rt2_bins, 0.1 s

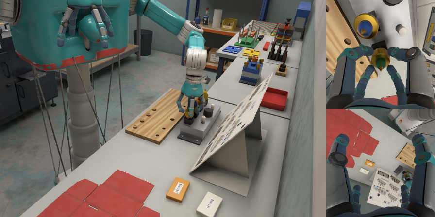R 416 -199 1242, 0 0 -100, 0 100 0, 126, tips 0 -73 123, 72 0 123, 0 72 123, -72 0 123. L 491 187 906, 1 -1 -100, 75 66 0, 39, tips 0 26 123, 26 0 123, 0 -26 123, -26 0 123. Base. Camera 1009 -571 1434, -57 65 -50, 73 68 6

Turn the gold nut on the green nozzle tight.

0 128 128 128 128 128 128 0 128 128 128 128 128 128 128 128 128 128 128 128 129 129 128 128 128 174 185 128 126 128 124 128 128 128 131 128 130 128 128 128 128 128
